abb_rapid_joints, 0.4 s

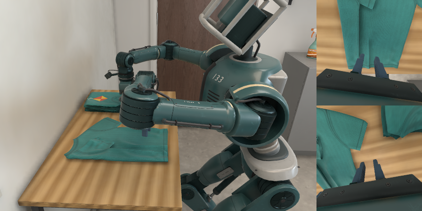R joints 89 47 -85 103 92 -93 56, 458 -201 845, -2 2 -100, 0 -100 -2, 24. L joints 102 17 -99 110 -81 81 -101, 357 3 839, 0 1 -100, -22 -98 -1, 30. Torso joints 260. Base. Camera 284 824 1373, 3 -89 -46, -100 -4 1
T_ROB_R: MoveAbsJ [88.8,46.9,-85.3,102.6,91.6,-93.5,56.0], vmax, fine, tool0;
T_ROB_R: g_MoveTo 24.4;
T_ROB_L: MoveAbsJ [101.6,16.7,-99.3,110.3,-81.5,81.1,-100.7], vmax, fine, tool0;
T_ROB_L: g_MoveTo 29.8;
Set_torso [259.9];
Set_base [0.0,0.0,0.0];

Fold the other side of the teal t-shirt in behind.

T_ROB_R: MoveAbsJ [87.5,39.6,-85.9,86.4,89.0,-92.3,46.9], vmax, fine, tool0;
T_ROB_L: MoveAbsJ [100.3,4.1,-98.9,107.3,-82.2,79.7,-84.1], vmax, fine, tool0;
T_ROB_L: g_MoveTo 25.8;
